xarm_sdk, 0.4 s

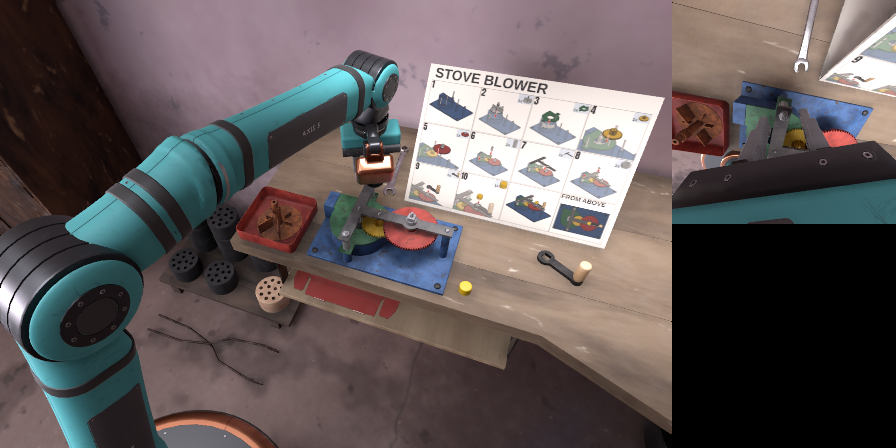R 774 21 917, 0 0 -100, 66 -75 0, 42. Camera 235 -382 1583, 45 44 -77, 63 -78 -7
arm.set_servo_cartesian([774.0, 21.2, 916.8, 179.9, 0.0, 41.6])
arm.set_gripper_position(326)

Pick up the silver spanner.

arm.set_servo_cartesian([846.8, 48.4, 986.8, 179.9, 0.0, 30.0])
arm.set_gripper_position(648)
